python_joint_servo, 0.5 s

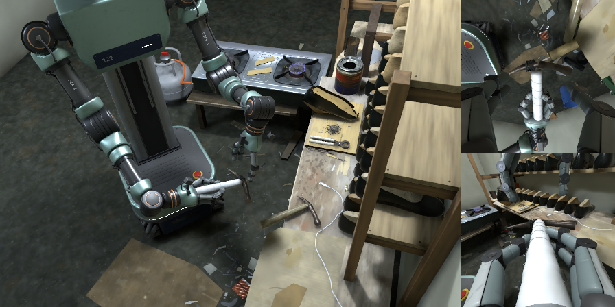R joints 28 -11 41 68 -77 -17, 528 101 165, 0 96 -26, 100 0 -1, 18, tips 0 -17 145, 12 20 146, -12 18 147. L joints 21 8 92 -151 107 4, 529 201 214, 6 -35 -94, 100 -5 9, 92, tips 0 55 146, 12 -53 147, -12 -53 147. Torso joints 527. Camera 1352 -122 1281, -63 22 -75, 43 90 -10
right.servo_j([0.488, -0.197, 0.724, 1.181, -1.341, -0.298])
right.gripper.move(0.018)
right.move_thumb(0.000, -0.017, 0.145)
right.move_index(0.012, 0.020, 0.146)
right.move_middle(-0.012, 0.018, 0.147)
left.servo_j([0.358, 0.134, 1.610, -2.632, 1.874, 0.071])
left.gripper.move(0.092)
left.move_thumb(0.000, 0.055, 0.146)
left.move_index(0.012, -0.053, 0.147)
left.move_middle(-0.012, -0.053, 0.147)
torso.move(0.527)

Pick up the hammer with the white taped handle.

right.servo_j([0.530, -0.163, 0.635, 1.283, -1.415, -0.174])
right.gripper.move(0.004)
right.move_thumb(0.000, 0.005, 0.134)
right.move_index(0.012, 0.002, 0.140)
right.move_middle(-0.012, -0.002, 0.139)
left.servo_j([0.135, 0.531, 1.718, -2.385, 1.625, -0.289])
left.move_thumb(0.000, 0.056, 0.146)
left.move_index(0.012, -0.054, 0.147)
left.move_middle(-0.012, -0.054, 0.147)
